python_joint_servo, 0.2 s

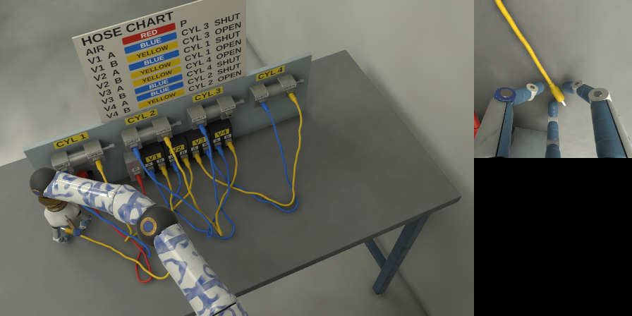R joints -154 -74 -119 46 -58 81 -28, 690 -66 14, 0 0 -100, 74 67 0, 35, tips 0 -25 146, 22 13 146, -22 13 146. Torso joints 508. Base. Camera -108 249 1387, 32 -47 -82, -83 -56 -1
arm.servo_j([-2.691, -1.292, -2.078, 0.811, -1.014, 1.418, -0.495])
arm.gripper.move(0.035)
arm.move_thumb(0.000, -0.025, 0.146)
arm.move_index(0.022, 0.013, 0.146)
arm.move_middle(-0.022, 0.013, 0.146)
torso.move(0.508)
base.move(0.000, 0.000, 0.000)

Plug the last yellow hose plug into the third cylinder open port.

arm.servo_j([-2.691, -1.298, -2.079, 0.809, -1.014, 1.415, -0.496])
arm.gripper.move(0.026)
arm.move_thumb(0.000, -0.021, 0.146)
arm.move_index(0.018, 0.010, 0.146)
arm.move_middle(-0.018, 0.011, 0.146)
